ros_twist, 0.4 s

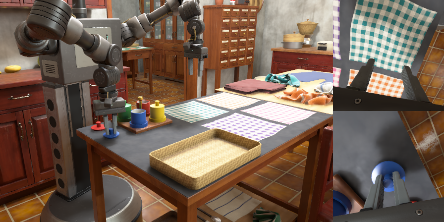R 412 -185 24, 0 0 -100, -50 -86 0, 17. L 494 290 181, 0 0 -100, -98 21 0, 50. Base. Camera 1182 -866 418, -57 76 -30, 80 59 -1

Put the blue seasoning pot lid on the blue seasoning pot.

right_twist: {linear: {x: 0.000, y: 0.001, z: 0.061}, angular: {x: 0.00, y: 0.00, z: 0.00}}
right_gripper: {position: 0.001}
left_twist: {linear: {x: 0.000, y: 0.000, z: 0.000}, angular: {x: 0.00, y: 0.00, z: 0.00}}
left_gripper: {position: 0.050}
cmd_vel: {linear: {x: 0.000, y: 0.000}, angular: {z: 0.000}}
